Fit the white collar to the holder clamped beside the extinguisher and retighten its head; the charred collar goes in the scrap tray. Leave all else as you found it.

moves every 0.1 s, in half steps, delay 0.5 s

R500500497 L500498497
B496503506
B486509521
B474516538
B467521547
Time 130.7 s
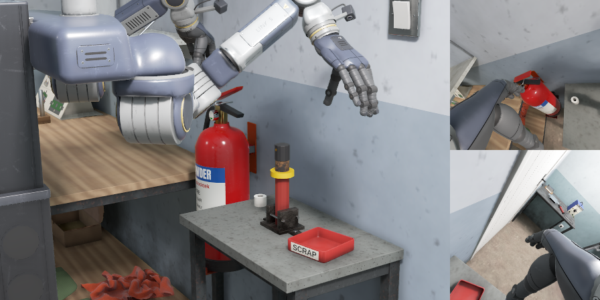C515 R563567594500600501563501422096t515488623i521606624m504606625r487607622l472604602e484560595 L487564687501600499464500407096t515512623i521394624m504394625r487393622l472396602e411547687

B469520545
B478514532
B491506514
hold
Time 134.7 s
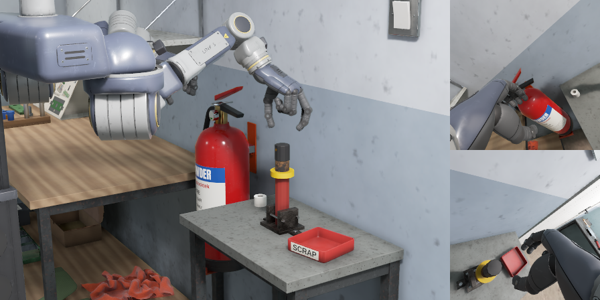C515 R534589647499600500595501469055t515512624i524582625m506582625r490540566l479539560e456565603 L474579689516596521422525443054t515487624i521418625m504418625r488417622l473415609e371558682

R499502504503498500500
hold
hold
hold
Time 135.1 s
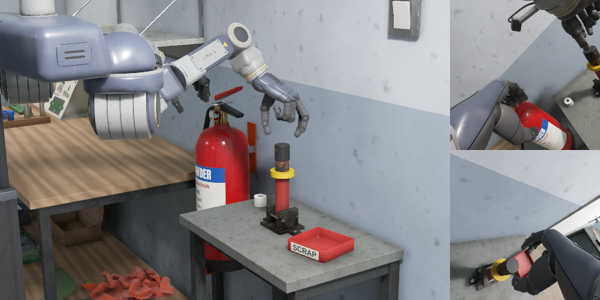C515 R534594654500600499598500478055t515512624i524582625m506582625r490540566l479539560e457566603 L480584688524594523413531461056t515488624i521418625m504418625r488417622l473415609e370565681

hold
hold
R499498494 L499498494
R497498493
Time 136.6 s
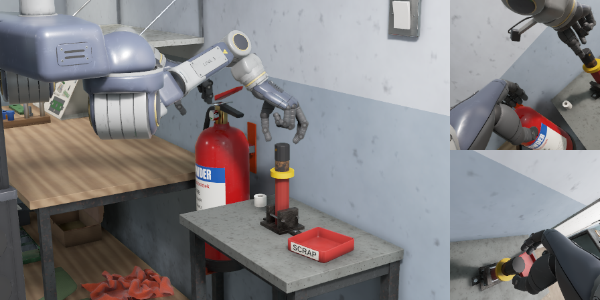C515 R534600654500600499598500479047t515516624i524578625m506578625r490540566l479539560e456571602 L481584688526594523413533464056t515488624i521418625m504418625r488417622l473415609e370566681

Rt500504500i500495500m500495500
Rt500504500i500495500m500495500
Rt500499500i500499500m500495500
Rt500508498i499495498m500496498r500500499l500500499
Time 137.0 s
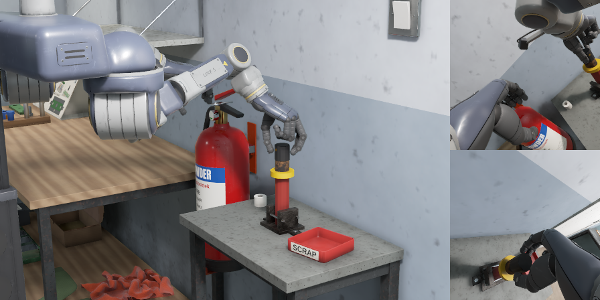C515 R534605654500600499598499479037t515520624i524572625m506572625r490540566l479539560e456572601 L481584688526594523413533464056t515488624i521418625m504418625r488417622l473415609e370566681

Rt502525493i498488496m500490495r500500497l501500498
R498500496502496501500t504539485i497481494m499483492l501500497
R498498496500478500500t505541483i497479493m499482492r500500497
R500498497500460500500i497478493m499481492r500500497l501500497
R500498497500444500500i498477492r500500497
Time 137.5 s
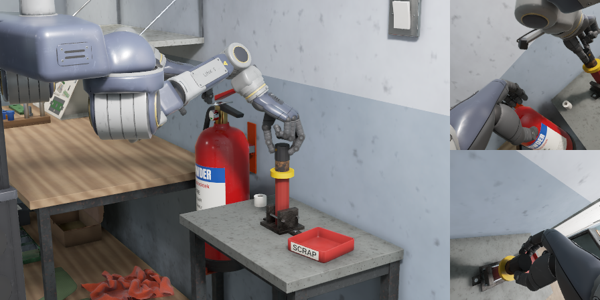C515 R534605654501600499598499479030t515522625i524568626m506567626r490540566l479539560e456572601 L481584688526594523413533464056t515488624i521418625m504418625r488417622l473415609e370566681

R500498497500434500500r500500497l501500497
R500498497500430500500r500500497
R500498497500430500500t504540482m499481491l500500498e488496499 L500498497
R500498497500438500500i496478492r500501497l500501498
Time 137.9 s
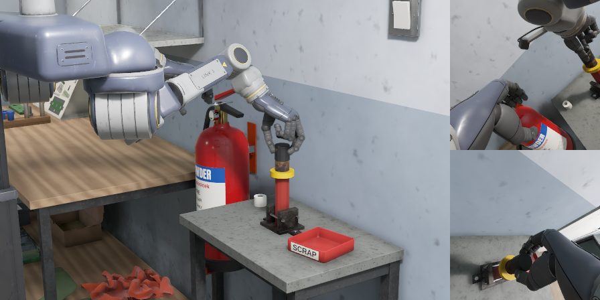C515 R533605654500600500600500494026t515525624i523567625m506566625r490540563l479539557e453574601 L481584688526594523413533464056t515488624i521418625m504418625r488417622l473415609e370566681

R498498496500448500500
R501498496500470500500
Rr499501499l500501499
hold
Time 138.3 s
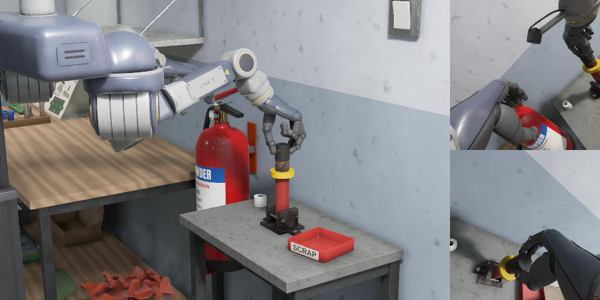C515 R534605654500600500590500544026t515525624i525567625m506566625r491540559l480539554e449576599 L481584687526594523413533464056t515488624i521418625m504418625r488417622l473415609e370566681

hold
Rt503531489i498483495m500486494r500501499
Rt501511498i499494499m500495499r501500500
Rt500499500i500501500m500501500
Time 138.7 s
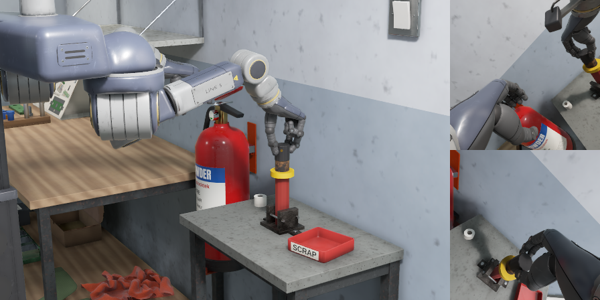C515 R534605654500600500577500564026t515525624i523567625m505566625r490541557l479540552e450575600 L481584688526594523413533464056t515488624i521418625m504418625r488417622l473415609e370566681

Rt500498500i500502500m500502500r500499500
R498498496t500497500i500503500m500503500
Rt500497500i500504500m500504500
Rt500489500i500512500m500511500r500499502l500500503
Rt500483500i500518500m501518500r500501505l500499503
Rt500486500i500513500r500500505l500498506
Rt500492500
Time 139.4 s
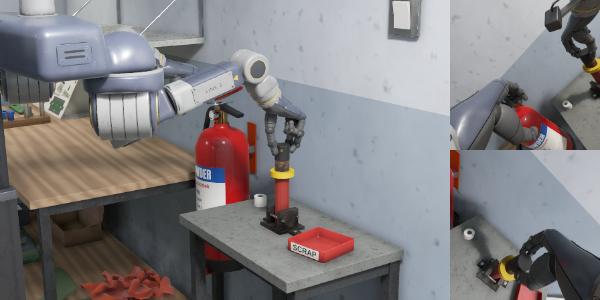C515 R534605654500600500577500564031t515523624i523570626m505568625r491541557l479541552e450575600 L481584688526594523413533464056t515488624i521418625m504418625r488417622l473415609e370566681

Rt500498500m501503500r500500502l500499504
Rr500500502
R501498496
R506496495r500500502l501500501
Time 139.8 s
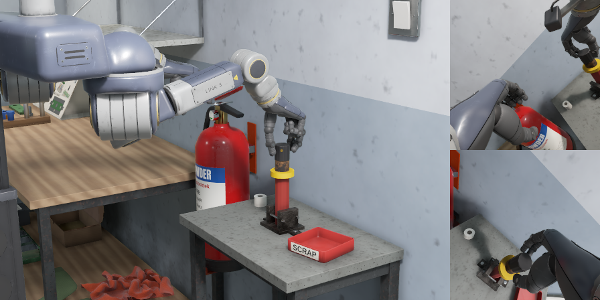C515 R533604654500600500577500564058t515510625i523584626m505582626r491541560l479540554e450575600 L481584687526594523413533464056t515488624i521418625m504418625r488417622l473415609e370566681

R516494494r500500502
R533494501500502500500
R546494508500504500500
R549496514500506500500e546482508
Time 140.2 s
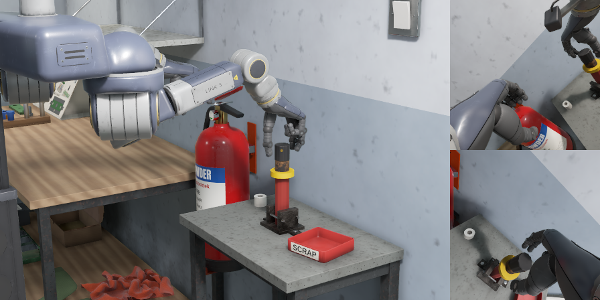C515 R533604654500600500577500564066t515506625i523587626m506587626r490541564l478539559e450575600 L481584687526594523413533464056t515488624i521418625m504418625r488417622l473415609e370566681

R540498520501508498500e540484506
R524498524501508498500t501504500e532490503
R511498527501508498500t504506501e525492503
R498498528503510500500t506506501
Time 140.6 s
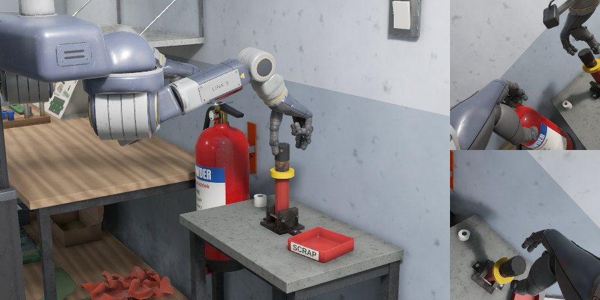C515 R540603655500600500578500563066t515506625i523587626m506587626r491541565l479539559e456574601 L481584687526594523413533464056t515488624i521418625m504418625r488417622l473415609e370566681

R487498525502510501500t508504501
R476500517500510500500t508500500
R469500505500512500500t508497500
R466500493500512500500t505493500
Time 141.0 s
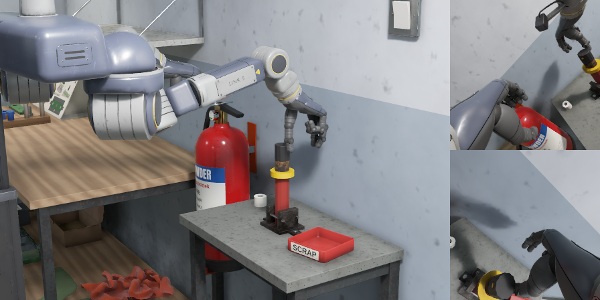C515 R547603659500600499581500558067t510505624i523587626m506587626r491541565l479539559e463571602 L481584687526594523413533464056t515488624i521418625m504418625r488417622l473415609e370566681

R469502481500512500500t502490500
R479502471500512500500t498489500
R489500463500514500500t495490499
R501500460500514500500t492492499
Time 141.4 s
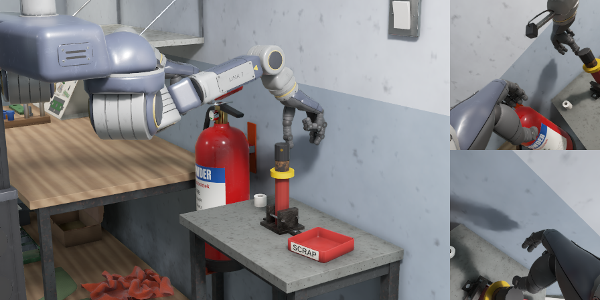C515 R544603664500600500586500552057t518515625i523587626m506587626r491541565l479539559e462570602 L481584688526594522413533464056t515488624i521418625m504418625r488417622l473415609e370566681

R513500460500512500500t491495499
R523498467500512500500t489501500e506496502
R530498477498514499500t490505500
R534498490498514499500t492508500
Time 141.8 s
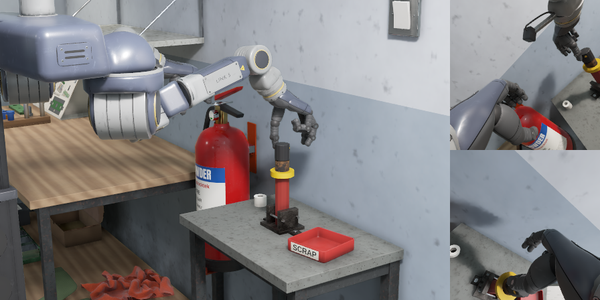C515 R539603660500600500590500543066t525506625i523587626m506587626r491541565l479539559e457573601 L481584688526594523413533464056t515488624i521418625m504418625r488417622l473415609e370566681

R532500500500514500500t497510500
R522500510501514498500t501509500
R512498518501516498500t504507501
R501498520500516500500t506506501
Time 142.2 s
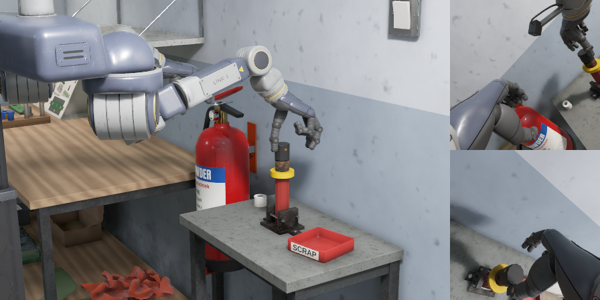C515 R543603653500600500594500534075t513497624i523587626m506587626r491541565l479539559e457573601 L481584687526594523413533464056t515488624i521418625m504418625r488417622l473415609e370566681

R491498520500514500500t508502501
R480500515500514500500t509498501
R470500508502514501500t508495501
R463502496500514500500t506491501
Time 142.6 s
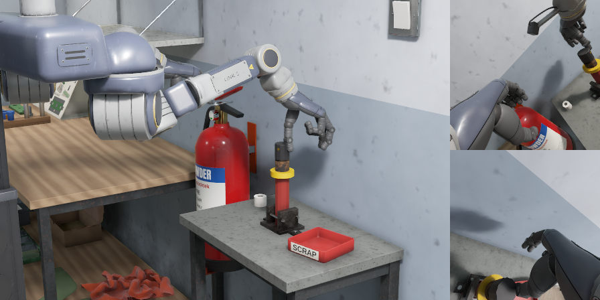C515 R549603655500600499597500524064t507508623i523587626m506587626r491541565l479539559e463572602 L481584687526594523413533464056t515488624i521418625m504418625r488417622l473415609e370566681

R464502485500514500500t502487500
R472502471500514500500t497486500
R482500463500514500500t494488499
R495500458500512500500t492492499
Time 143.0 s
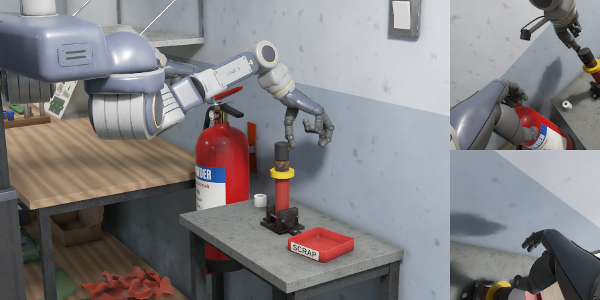C515 R546602659500600500599500513055t517517624i523587626m506587626r491541565l479539559e465570602 L481584688526594522413533464056t515488624i521418625m504418625r488417622l473415609e370566681

R507500459500512500500t490498499e493504500
R517500465497512500500t490503500
R527498475498512499500t491507500
R533498484500512500500t496509500
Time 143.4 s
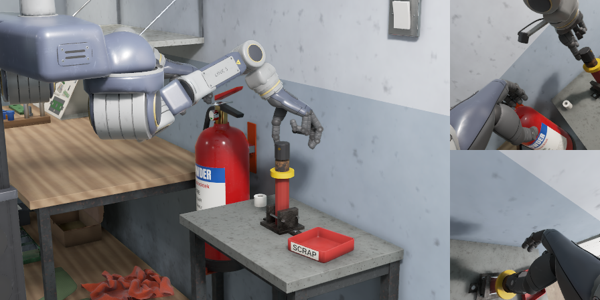C515 R540602656500600500600500502070t523503624i523587626m506587626r491541565l479539559e459573602 L480584688526594522413533464056t515488624i521418625m504418625r488417622l473415609e370566681

R531500497500512500500t501509500
R523500509500510500500t504508501
R513498516500510500500t507506501
R501498523500510500500t508503501
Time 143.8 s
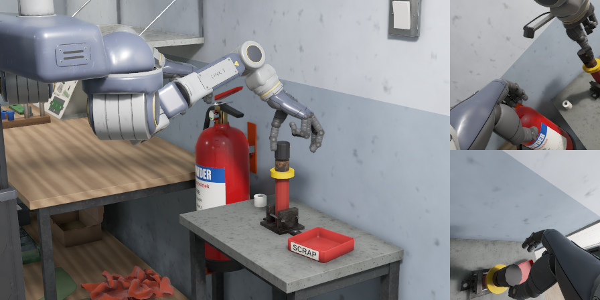C515 R543602649500600499600500494074t510498623i523587626m506587626r491541565l479539559e459574601 L481584687526594523413533464056t515488624i521418625m504418625r488417622l473415609e370566681

R490500525500510500500t509500501
R478500521502508501500t509496501
R469502513502508501500t507492501
R464502502500508500500t503489500
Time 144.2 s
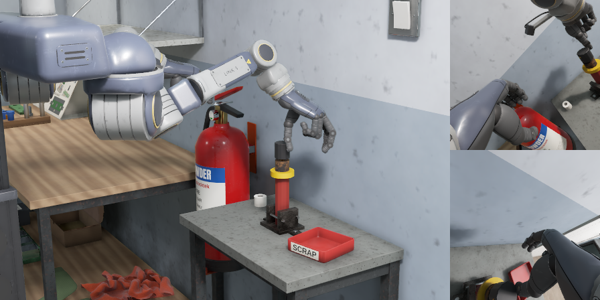C515 R549602651500600499599500486063t508509624i523587626m506587626r491541565l479539559e466571602 L481584687526594523413533464056t515488624i521418625m504418625r488417622l473415609e370566681

R464500492500506500500t499488500
R466500493t495489499
R470500498t492492499
R480500501t492495499
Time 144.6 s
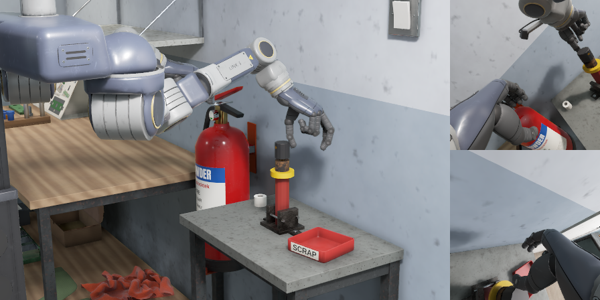C515 R546602656500600500598500479057t520515625i523587626m506587626r491541565l479539559e469568602 L481584688526594522413533464056t515488624i521418625m504418625r488417622l473415609e370566681

Rt496501500
Rt499504501
hold
R500498493t500503500
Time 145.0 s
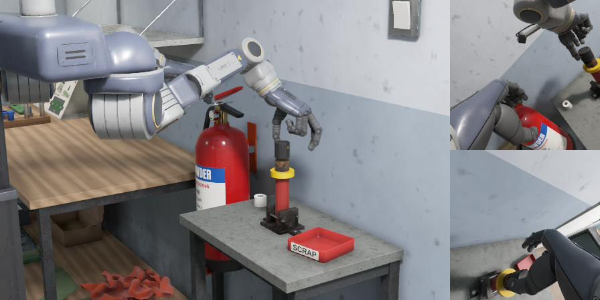C515 R539602656500600500597500476069t518503624i523587626m506587626r491541565l479539559e464570602 L481584688526594523413533464056t515488624i521418625m504418625r488417622l473415609e370566681

R503496478
R509496462e484508499
R511498459
R516498463t497506501
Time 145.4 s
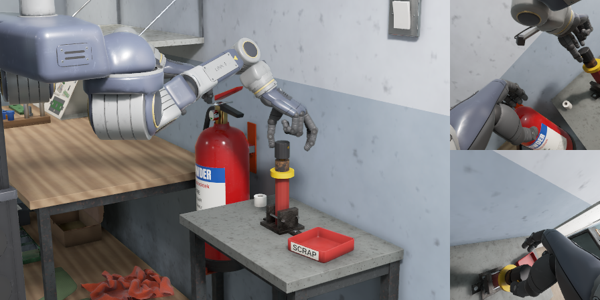C515 R539602656500600500597500477067t515505625i523587626m506587626r491541565l479539559e464570602 L481584688526594523413533464056t515488624i521418625m504418625r488417622l473415609e370566681

R523496470t497509501
R531498480t500511501
R533498494t503512501
R528498505t505510500
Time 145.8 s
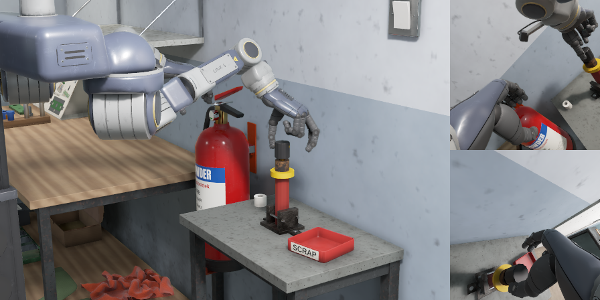C515 R539602651499600500597501477073t517499624i523587626m506587626r491541565l479539559e460572602 L480584688526594522413533464056t515488624i521418625m504418625r488417622l473415609e370566681

R521498515t506507500
R514498522t506502500
R503498527t506499500
R496498527t505496500
